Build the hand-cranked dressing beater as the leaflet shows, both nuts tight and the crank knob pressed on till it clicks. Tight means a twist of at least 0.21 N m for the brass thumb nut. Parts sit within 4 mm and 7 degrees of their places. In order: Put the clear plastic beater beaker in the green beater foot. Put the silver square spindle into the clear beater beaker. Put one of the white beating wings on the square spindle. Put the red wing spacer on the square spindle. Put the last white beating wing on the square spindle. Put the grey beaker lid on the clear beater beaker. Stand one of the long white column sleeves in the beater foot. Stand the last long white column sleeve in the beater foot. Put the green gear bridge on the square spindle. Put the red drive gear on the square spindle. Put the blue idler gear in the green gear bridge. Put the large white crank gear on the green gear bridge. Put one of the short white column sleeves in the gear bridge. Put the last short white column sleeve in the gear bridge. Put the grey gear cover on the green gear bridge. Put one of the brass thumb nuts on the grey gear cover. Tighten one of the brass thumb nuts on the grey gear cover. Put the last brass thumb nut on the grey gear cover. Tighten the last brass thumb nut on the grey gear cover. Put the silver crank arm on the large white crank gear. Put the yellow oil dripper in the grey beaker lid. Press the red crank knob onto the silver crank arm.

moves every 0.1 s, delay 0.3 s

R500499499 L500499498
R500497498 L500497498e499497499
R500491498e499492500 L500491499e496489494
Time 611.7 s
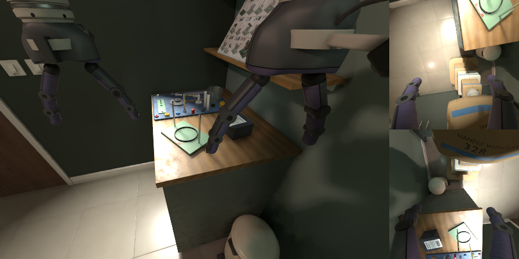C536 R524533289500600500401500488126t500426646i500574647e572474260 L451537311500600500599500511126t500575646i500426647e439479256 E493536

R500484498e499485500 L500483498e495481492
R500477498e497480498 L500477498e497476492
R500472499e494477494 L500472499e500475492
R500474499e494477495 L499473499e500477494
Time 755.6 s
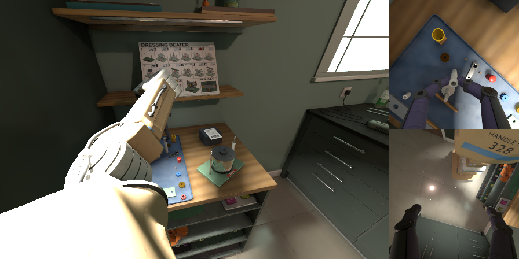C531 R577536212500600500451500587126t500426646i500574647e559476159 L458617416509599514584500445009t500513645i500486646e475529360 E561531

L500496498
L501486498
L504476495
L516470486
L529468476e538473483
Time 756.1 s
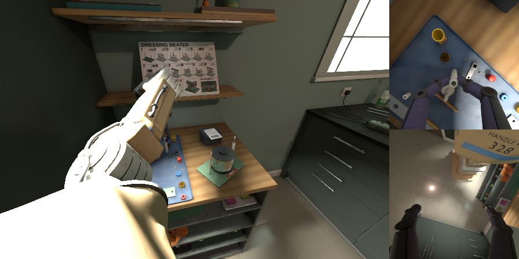C531 R577536212500600500451500587126t500426646i500574647e559476159 L459616416509599514584500445009t500513645i500487646e476528360 E561531

L538468469e542468476
L542468465e542468470
L542470464e541474467
L542471464e539479465
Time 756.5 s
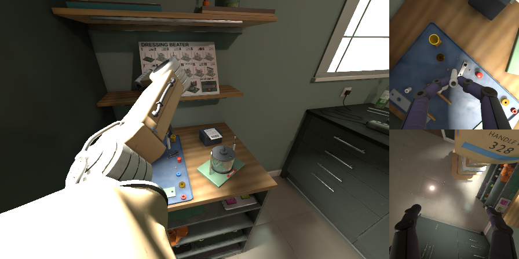C531 R577536212500600500451500587126t500426646i500574647e559476159 L468604409509598515584500445009t500513645i500487646e490517353 E561531

L542471464499501500500e531475460
L541471465e525475457
L542470464e524480455
L543471464e522485455
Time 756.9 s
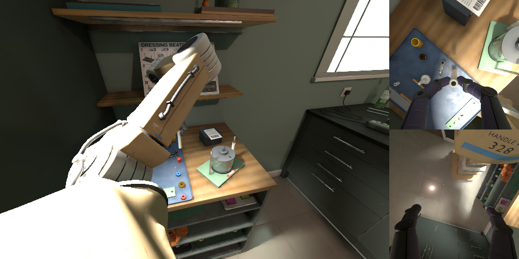C531 R577536212500600500451500587126t500426646i500574647e559476160 L486591394509598516584501445009t500513645i500487646e507505336 E561531

L540474466e517489457
L535478470e509489462
L528485476e503489470
L519492483e502493481
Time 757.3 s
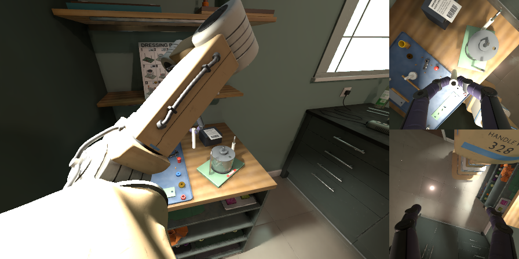C531 R577536213500600500451500587126t500426646i500574647e558476160 L504579380509598515583501445009t500513645i500487646e516498317 E561531

L509497491
hold
hold
hold
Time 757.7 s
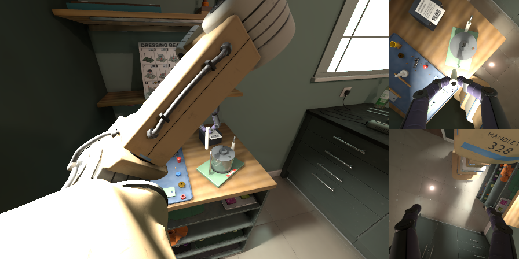C531 R577536213500600500451500587126t500426646i500574647e558476160 L515574371509598515583501445009t500513645i500487646e517495307 E561531

hold
hold
hold
hold
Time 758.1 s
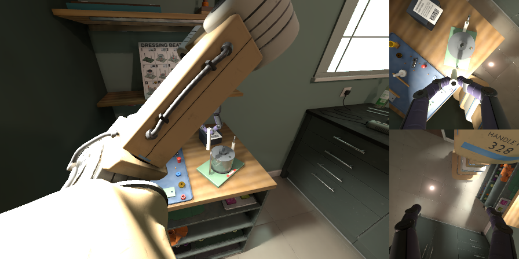C531 R577536213500600500451500587126t500426646i500574647e558476160 L515574371510599514583500445009t500513645i500487646e517495307 E561531

hold
L500499499
L502500499
L504500500
L505500500
L504500499501500501500
L504501499
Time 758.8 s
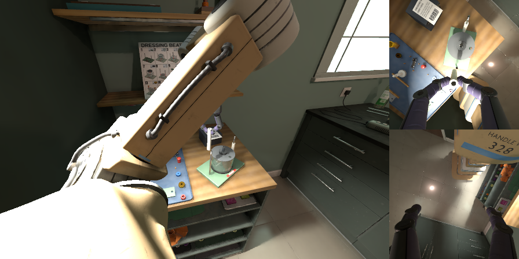C531 R577536213500600500451500587126t500426646i500574647e558476160 L516575371510599514583500445009t500513645i500487646e518495307 E561531

L504501499
L503502500500500500500
L501503500
L500503499
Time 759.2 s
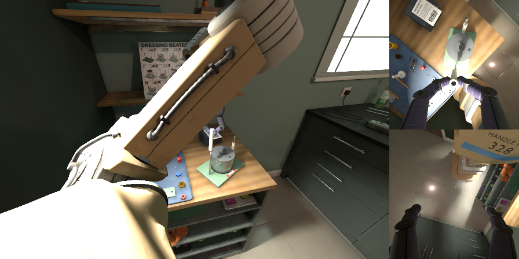C531 R577536213500600500451500587126t500426646i500574647e558476160 L518576371508598515583501445009t500513645i500487646e519496307 E561531

L500502499
L499503499
L499504499
L499504498
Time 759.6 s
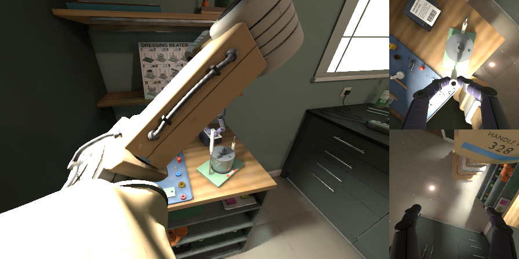C531 R577536213500600500451500587126t500426646i500574647e558476160 L519578371508599515583501445009t500513645i500487646e520497307 E561531

L499504499
L499504499
L499504499
L499504499
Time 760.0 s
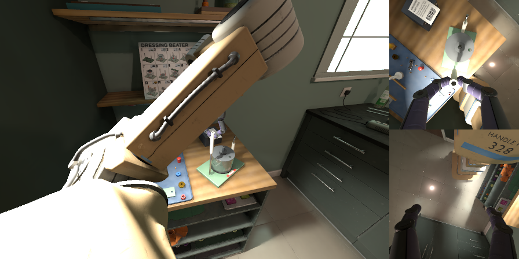C531 R577536213500600500451500587126t500426646i500574647e558476160 L519580371508599515583501445009t500513645i500487646e520499308 E561531

L499504499
L499498499
hold
hold
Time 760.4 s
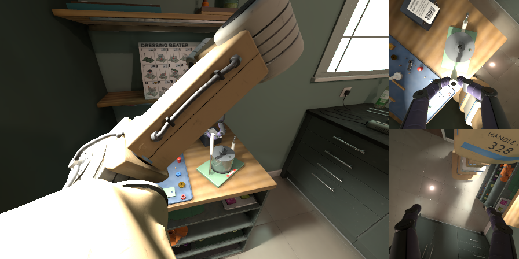C531 R577536213500600500451500587126t500426646i500574647e558476160 L519582371508598515583501445009t500513645i500487646e521499308 E561531

hold
hold
hold
L499499499
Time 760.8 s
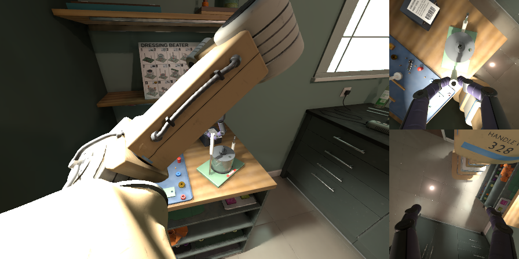C531 R577536213500600500451500587126t500426646i500574647e558476160 L519581371508599515583501445009t500513645i500487646e521499308 E561531

L500499498
L502499498
L502499499
L500500501
L497499502
L496498502
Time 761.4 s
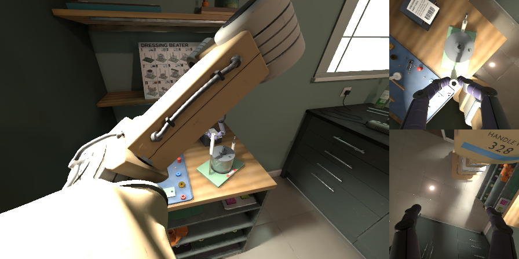C531 R577536213500600500451500587126t500426646i500574647e558476160 L520581371508599515583501445009t500513645i500487646e521499308 E561531

L496499500
L496499497
L497499496
L499499496
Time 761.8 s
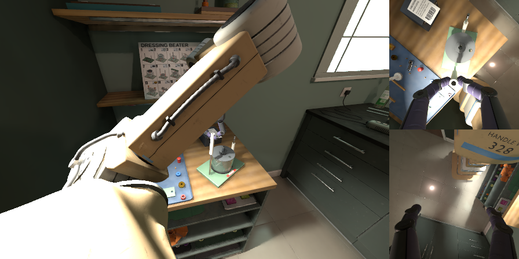C531 R577536212500600500451500587126t500426646i500574647e558476160 L519582372508599515583501445009t500513645i500487646e521500309 E561531

L501500496
L502500497
L501500499
L500500501
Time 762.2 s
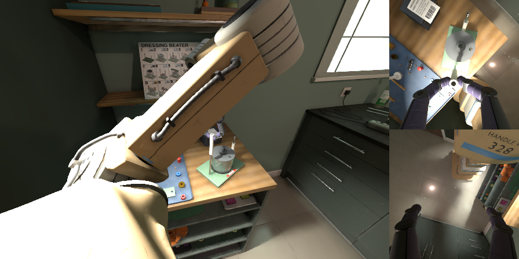C531 R577536213500600500451500587126t500426646i500574647e558476160 L519582371508598515583501445009t500513645i500487646e521500308 E561531

L499499501
hold
hold
hold
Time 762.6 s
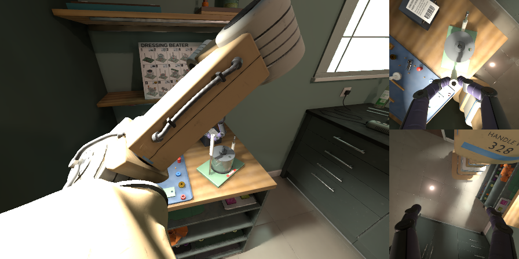C531 R577536213500600500451500587126t500426646i500574647e558476160 L519582371508599515583501445009t500513645i500487646e522500308 E561531

L499500499
L499502499
hold
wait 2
L499510499
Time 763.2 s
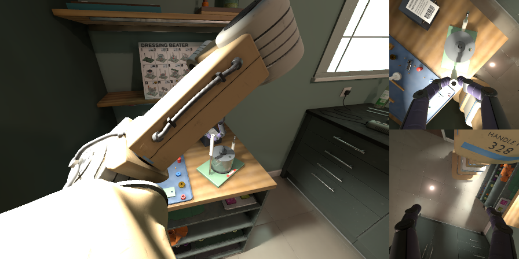C531 R577536213500600500451500587126t500426646i500574647e558476160 L519583371508599515583501445009t500513645i500487646e522500308 E561531

L499521499
L499528499
L499531499
L499531499
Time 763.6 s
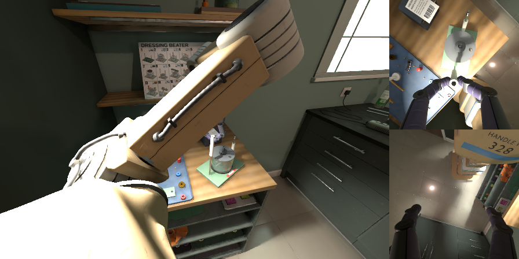C531 R577536213500600500451500587126t500426646i500574647e558476160 L519587371508599515583501445009t500513645i500487646e524503310 E561531

L499530499
L499530498
L499530499e506518509
L499524499
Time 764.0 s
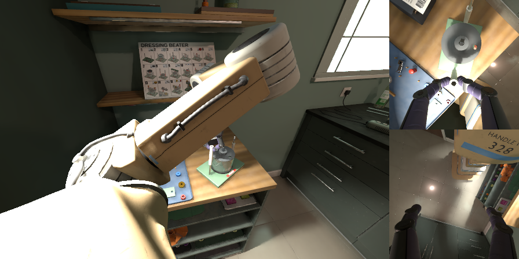C531 R577536212500600500451500587126t500426646i500574647e558476160 L519600371508599515583501445009t500513645i500487646e527511313 E561531

L499517499
L500508499
hold
hold
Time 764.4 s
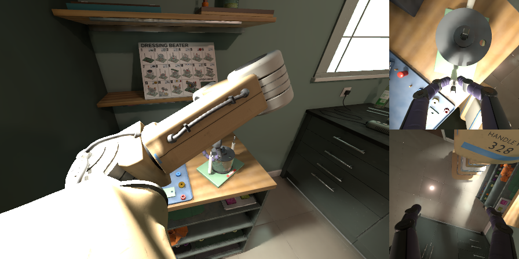C531 R577536212500600500451500587126t500426646i500574647e558476160 L519613371508599515583501445009t500513645i500487646e529518316 E561531

hold
L499498499t500492497i500511496
Lt500499500i500501500
Lt500502500i500498500
Lt500504500i500496500
hold
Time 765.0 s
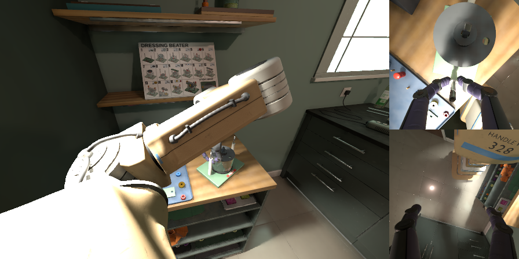C531 R577536212500600500451500587126t500426646i500574647e558476160 L519614371508599515583501445010t500513646i500486646e530519317 E561531

hold
Lt500502500
Lt500502500i500499500
Lt500502500i500499500
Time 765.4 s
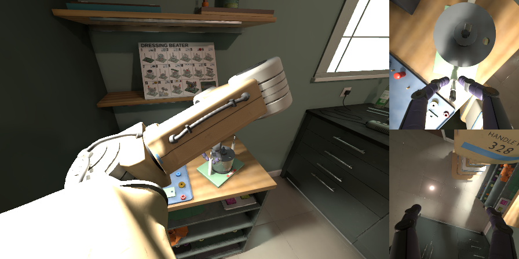C531 R577536212500600500451500587126t500426646i500574647e558476160 L519614371508599515583501445019t500518646i500482646e530519317 E561531

Li500499500
hold
Li500499500
L499492499
L499480499
L499465499
L498452499500499500500
L493455499500492500500t500510500i500490500
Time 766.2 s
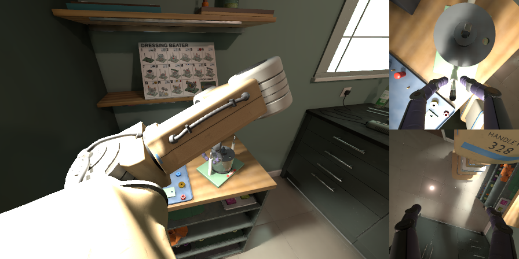C531 R577536212500600500451500587126t500426646i500574647e558476160 L519612371508599515583501445022t500520646i500481646e529516315 E561531

L483468501501480499500e490480491
L476484502502472499500e494488494
L474496500503470499500e499497495
L474502498503469500500e503502495
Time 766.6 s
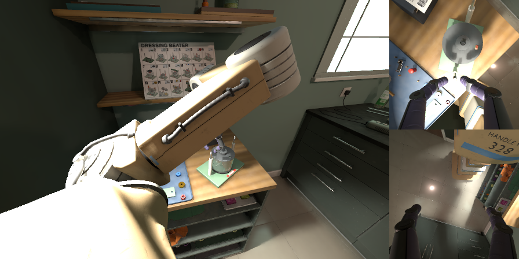C531 R577536212500600500451500587126t500426646i500574647e558476160 L517595371508598517588501453031t500525646i500477646e525506310 E561531

L473506496503470500500
L473508494503470500500
L473510492503470501500
L473512491503470501500
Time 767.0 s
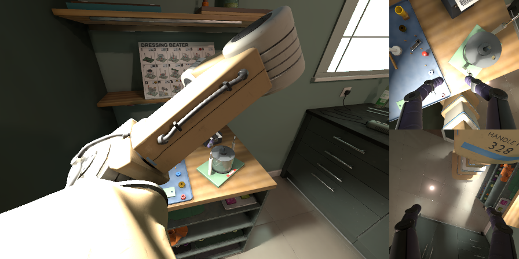C531 R577536213500600500451500587126t500426646i500574647e558476160 L506593372500597522600501496042t500530646i500471646e525505309 E561531

L473514490503470501500
L471515489503470502500
L472515488502470502500e505512506
L471517486502470502500e504512509
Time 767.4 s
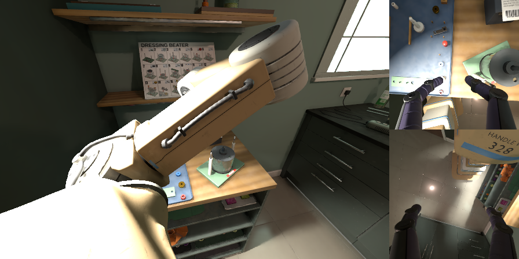C531 R577536213500600500451500587126t500426646i500574647e558476160 L494599369489596524591500541042t500530646i500471646e528510309 E561531

L471518485502470502500
L471518484501470503500
L470520482501469503500
L470521481501470503500
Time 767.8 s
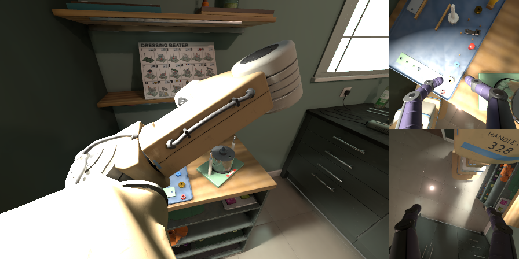C531 R577536213500600500451500587126t500426646i500574647e559476160 L481607363476595520564500577042t500530646i500471646e530516313 E561531

L469522479501470503500
L470523478501471503500
L472523478500473503500
L476521480500477502500e491519523
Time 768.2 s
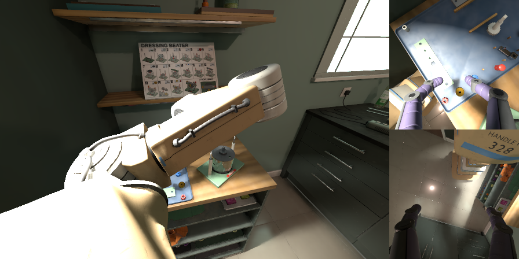C531 R577536213500600500451500587126t500426646i500574647e559476160 L468616355466594508523500597042t500530646i500471646e530525322 E561531

L482518484500483502500e491516518
L489512489500491501500
hold
L499499498500499500500
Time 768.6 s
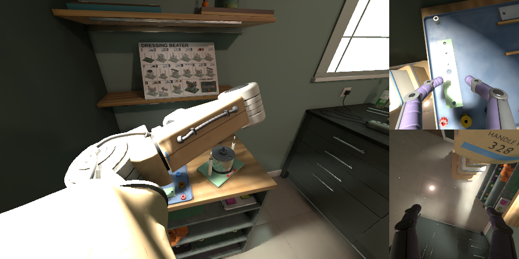C531 R577536213500600500451500587126t500426646i500574647e559476160 L457626346462592494485500599042t500530646i500471646e526534332 E561531

hold
hold
L498507498
L496516497
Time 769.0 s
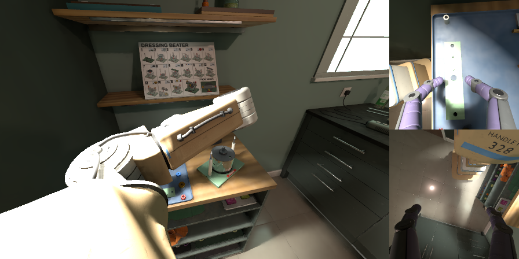C531 R577536213500600500451500587126t500426646i500574647e559476160 L455629345462592492479500598042t500530646i500471646e525535333 E561531

L497518498
L499514499
L500508499
hold
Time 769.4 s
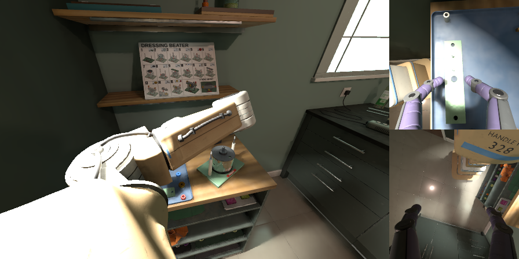C531 R577536213500600500451500587126t500426646i500574647e559476160 L454633344462592492479500598042t500530646i500471646e525541335 E561531

hold
Lt500495500i500504500
hold
Lt500495500i500504500
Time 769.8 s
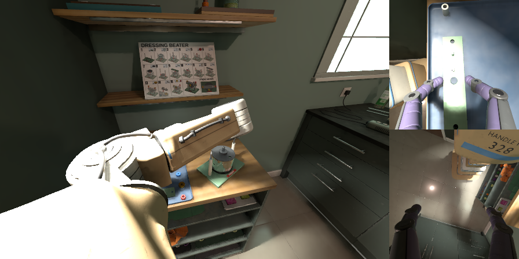C531 R577536213500600500451500587126t500426646i500574647e559476160 L454637344462592492479500598042t500530646i500471646e525543335 E561531

Lt500495500i500504500
Lt500495500i500504500
Lt500495500i500504500
Lt500495500i500499500
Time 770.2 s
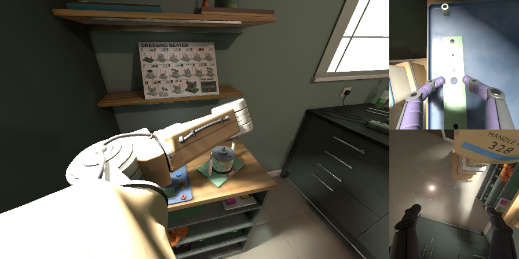C531 R577536213500600500451500587126t500426646i500574647e559476160 L454637344462592492479500598032t500524646i500475646e525543335 E561531

Lt500499500i500501500
Lt500490496i500515495
Lt500481492i500529488
Lt500475487i500538481
Lt500477489i500535484
Lt500483493i500526490
Lt500488496i500519494
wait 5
L502487502500503500500
L506475505500507500500
L514469512500515500500
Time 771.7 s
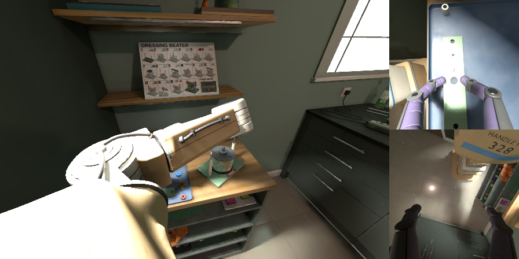C531 R577536213500600500451500587126t500426646i500574647e559476160 L454637344462592492479500598028t500520646i500476647e525543335 E561531

L522468518500523500500t500487495i500521493
L526469521500528500500t500484494i500524491
L528470522500530500500t500482492i500528488
L528473522500530500500t500479491i500531486e508479471
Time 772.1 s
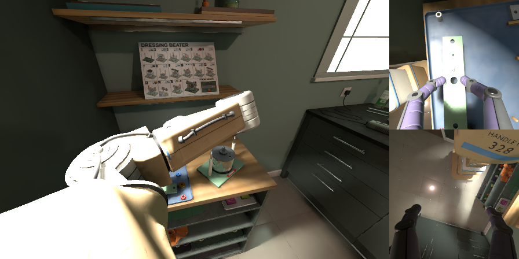C531 R577536213500600500451500587126t500426646i500574647e559476160 L459627349461592498496500600028t500520646i500476647e529533327 E561531

L528476521500530500500t500477489i500535484e504481475
L528477521501531500500t500474488i500538481e503484477
L528478520500530500500e501486482
L529480520500530500500e499486486
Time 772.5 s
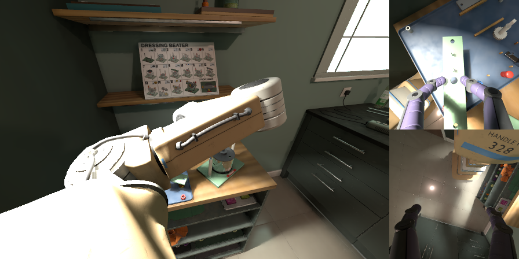C531 R577536213500600500451500587126t500426646i500574647e558476160 L471615359464592515540501592028t500520646i500476647e532523314 E561531

L528481519500530499500
L528482518500530499500
L528483518500530500500
L529483517501530500500
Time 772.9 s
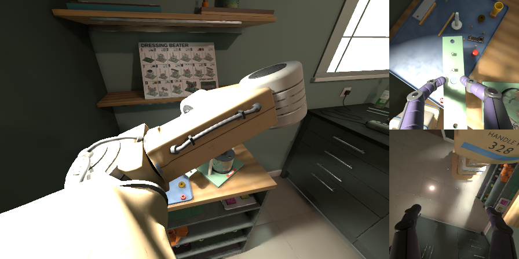C531 R577536213500600500451500587126t500426646i500574647e558476160 L485606369475592530577501564027t500520646i500476647e532517308 E561531

L529484517501530499500
L528485516500530499500
L528486516500531499500
L529486516500531499500e489489513
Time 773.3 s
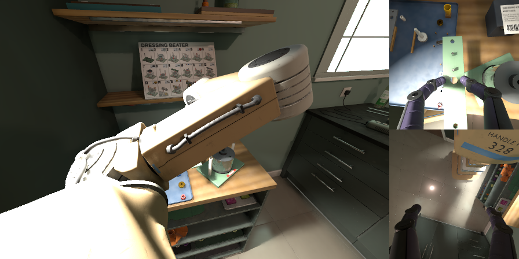C531 R577536213500600500451500587126t500426646i500574647e558476160 L498599377490592538597501523027t500520646i500476647e530513307 E561531

L530488515500531500500e489490515
L530489514500531500500
L529491513500529499500
L528493511501528499500
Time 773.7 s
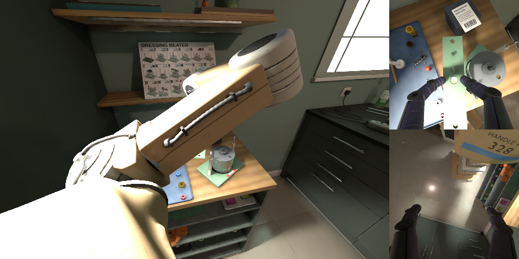C531 R577536212500600500451500587126t500426646i500574647e558476160 L512594384509592537597500476027t500520646i500476647e526508313 E561531

L525496509501526499500
L520500507500521499500
L513503504500514499500
L506502501
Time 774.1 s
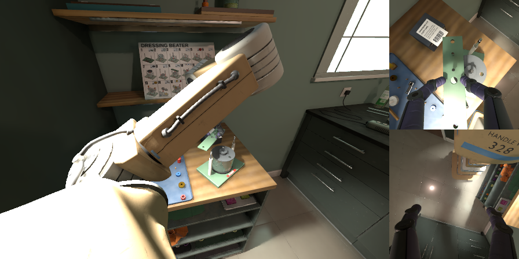C531 R577536212500600500451500587126t500426646i500574647e559476160 L525591390524592531578501437027t500520646i500476647e522508321 E561531

hold
hold
hold
L505500492
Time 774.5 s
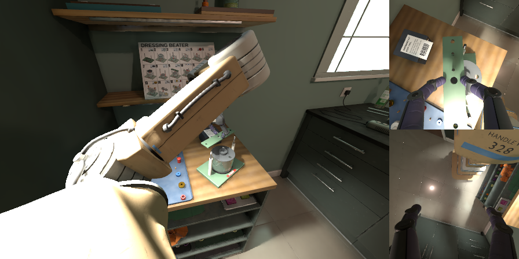C531 R577536212500600500451500587126t500426646i500574647e559476159 L530593392529592526566500425027t500520646i500476647e521510324 E561531

L510502486
L512503484500500501500
L510502486
L505501491
